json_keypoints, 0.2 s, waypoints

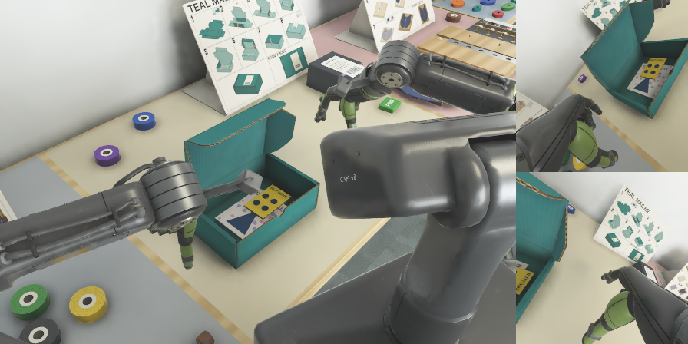R 516 -284 119, 0 0 -100, 100 6 0, 96, tips 15 -12 123, 24 105 124, 7 106 125, -10 40 66, -21 39 60. L 366 128 124, -1 0 -100, -99 12 1, 49, tips 15 -3 124, 15 -91 125, 6 -43 77, -10 -40 66, -21 -39 59. Base. Camera -104 245 669, 67 -36 -65, -46 -89 2
{"right": {"points": [516.6, -283.6, 239.4, 458.6, -287.5, 119.5, 574.3, -280.1, 119.4], "thumb": [14.7, -11.9, 122.8], "index": [23.7, 105.4, 124.4], "middle": [6.6, 106.1, 124.9], "ring": [-9.6, 40.0, 65.8], "little": [-21.1, 39.0, 59.6]}, "left": {"points": [367.3, 128.2, 244.1, 332.0, 132.0, 124.4, 400.5, 123.9, 123.8], "thumb": [14.7, -3.0, 123.5], "index": [15.4, -90.6, 124.7], "middle": [5.9, -43.2, 77.1], "ring": [-9.7, -40.2, 65.9], "little": [-21.1, -39.3, 59.4]}, "base": [0.0, 0.0, 0.000]}

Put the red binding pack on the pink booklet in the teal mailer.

{"right": {"points": [516.6, -283.7, 239.4, 458.6, -287.6, 119.4, 574.4, -280.2, 119.4], "thumb": [14.8, -11.9, 122.8], "index": [23.7, 105.6, 124.4], "middle": [6.6, 105.9, 125.0], "ring": [-9.7, 40.1, 65.7], "little": [-20.9, 38.9, 59.6]}, "left": {"points": [367.2, 128.1, 244.1, 317.5, 133.6, 124.6, 414.9, 122.1, 123.7], "thumb": [14.7, 10.0, 123.5], "index": [21.4, -103.6, 124.7], "middle": [4.9, -84.2, 124.1], "ring": [-9.8, -40.4, 65.7], "little": [-20.7, -39.3, 59.3]}, "base": [0.1, -0.1, 0.000]}
